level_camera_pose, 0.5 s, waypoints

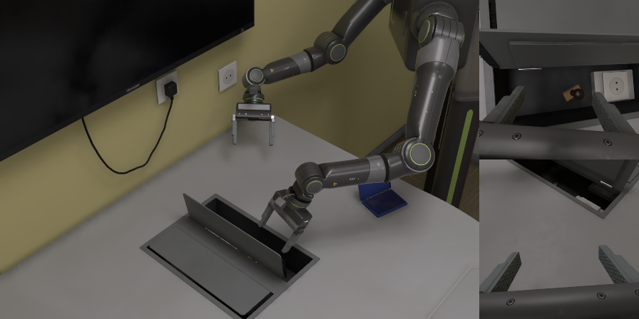R 19 1296 1692, -3 64 -77, -100 -8 -3, 105. L 72 1316 1294, -43 90 -9, -60 -21 77, 91. Camera 1497, -1 63 78, 100 2 0
R505824673497564423400492497105 L518829573457590491440479577091

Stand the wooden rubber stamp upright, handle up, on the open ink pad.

L517837578492599494433499574056
